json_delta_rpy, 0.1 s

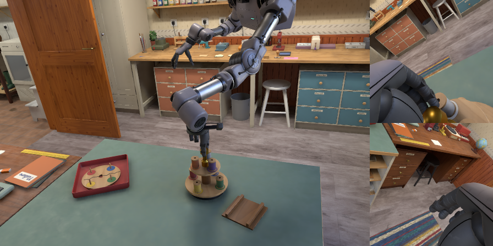R 350 -360 276, 0 0 -100, 100 0 0, 96, tips 15 -12 123, 26 105 124, 5 106 125, -16 106 122, -40 102 103. L 467 488 182, 0 0 -100, 35 94 0, 26, tips 15 -26 124, 22 -68 125, 5 -67 125, -12 -43 56, -28 -40 51. Base. Camera 692 1377 763, -16 -88 -45, -97 22 -9

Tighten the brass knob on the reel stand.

{"left": {"position": {"x": -0.2, "y": 0.2, "z": -0.3}, "rotation": {"roll": 0.0, "pitch": 0.0, "yaw": 0.7}, "grip": 0.28}}
